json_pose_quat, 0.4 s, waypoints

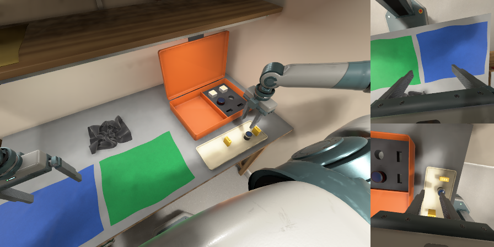R 386 -519 896, 1 -1 -100, -100 -2 -1, 50. L 438 268 959, 0 0 -100, 0 100 0, 128. Base. Head -28 52. Camera 120 -36 1473, 54 -29 -79, -47 -88 0
{"right": {"position": [0.386, -0.519, 0.896], "rotation": [0.002, -0.716, 0.698, -0.008], "gripper": 0.050}, "left": {"position": [0.438, 0.268, 0.959], "rotation": [0.001, 0.000, -1.000, 0.000], "gripper": 0.128}, "base": [0.000, 0.000, 0.000], "head": [-0.487, 0.909]}

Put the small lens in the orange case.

{"right": {"position": [0.346, -0.514, 0.866], "rotation": [0.003, -0.716, 0.698, -0.002]}}
